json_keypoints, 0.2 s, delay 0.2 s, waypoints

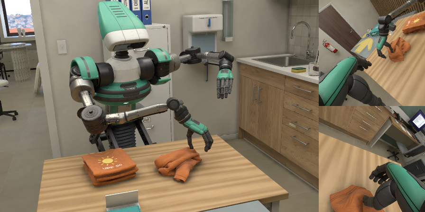R 523 114 70, -1 0 -100, 65 76 -1, 46, tips 15 16 125, 21 78 125, 4 77 125, -12 78 122, -27 80 109. L 389 350 227, 17 -18 -97, -69 68 -25, 96, tips 15 12 123, 21 -106 124, 4 -106 125, -13 -107 122, -28 -104 102. Base. Camera 1564 -676 641, -83 48 -28, 51 86 -4
{"right": {"points": [523.6, 113.8, 190.2, 501.4, 88.5, 70.4, 544.1, 138.9, 70.1], "thumb": [15.1, 16.4, 124.6], "index": [21.0, 77.6, 125.4], "middle": [4.0, 77.5, 125.3], "ring": [-12.4, 78.4, 121.8], "little": [-27.2, 80.3, 109.4]}, "left": {"points": [368.3, 371.5, 342.8, 348.9, 389.6, 212.2, 428.7, 310.5, 240.9], "thumb": [15.1, 12.0, 123.1], "index": [21.1, -105.7, 124.2], "middle": [4.0, -106.2, 125.3], "ring": [-12.5, -106.9, 121.5], "little": [-28.1, -104.4, 102.2]}, "base": [0.0, 0.0, 0.000]}

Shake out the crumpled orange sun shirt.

{"right": {"points": [532.4, 123.9, 166.8, 509.9, 99.1, 46.9, 553.5, 149.2, 46.7], "thumb": [15.2, 16.1, 124.6], "index": [20.9, 77.4, 125.9], "middle": [4.1, 77.6, 125.4], "ring": [-12.5, 78.7, 121.7], "little": [-27.2, 80.2, 109.4]}, "left": {"points": [368.6, 371.0, 342.9, 349.2, 389.1, 212.2, 429.0, 310.0, 240.9]}}
